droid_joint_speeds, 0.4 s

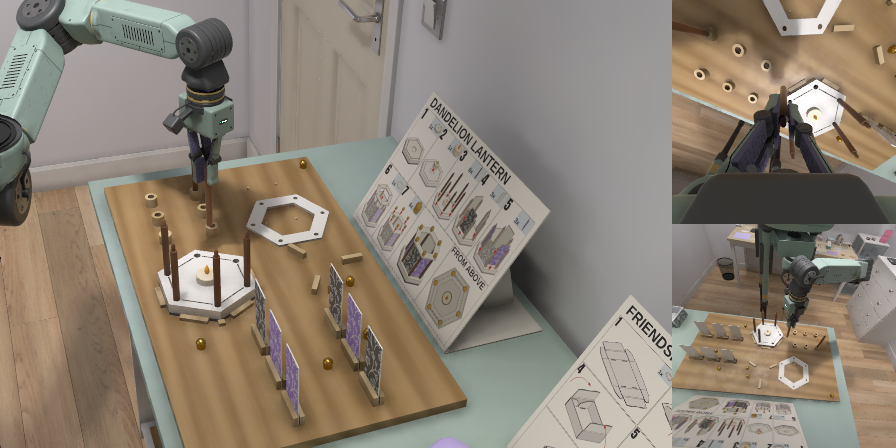R joints -51 113 67 120 59 97 94, 572 -103 193, 0 0 -100, 17 -98 0, 9. Torso joints 607. Base. Camera -122 -1272 1054, 53 62 -58, 78 -62 5

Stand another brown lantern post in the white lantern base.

[0.54, -0.05, 0.19, -0.15, 0.16, -0.05, -0.32, 0.95, 0.001, 0.000, 0.000, 0.000]
